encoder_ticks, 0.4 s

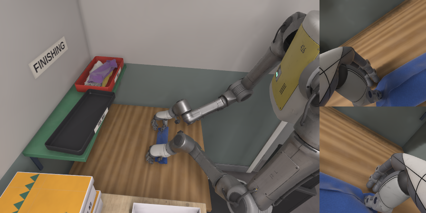R joints 13 11 -44 74 -15 -44 58, 590 -81 24, 8 9 -99, 100 4 9, 16, tips 16 34 134, 25 66 135, 7 67 135, -11 67 131. L joints 8 17 -51 83 -25 -59 83, 534 125 25, 10 -4 -99, -96 -26 -9, 16, tips 16 -32 134, 25 -64 135, 7 -65 135, -11 -65 131. Torso joints 939. Base. Camera 363 647 885, 22 -71 -66, -94 -33 4
2192,2173,1553,2895,1873,1553,2708,16,16,34,134,25,66,135,7,67,135,-11,67,131,2144,2245,1462,2991,1762,1380,2995,16,16,-32,134,25,-64,135,7,-65,135,-11,-65,131,939,0,0,2048

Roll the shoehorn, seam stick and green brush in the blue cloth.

2197,2175,1554,2903,1881,1543,2702,24,15,31,134,25,72,135,7,70,135,-11,71,131,2149,2246,1465,2996,1769,1374,2987,22,15,-31,134,25,-70,135,7,-71,135,-11,-71,131,939,0,0,2048
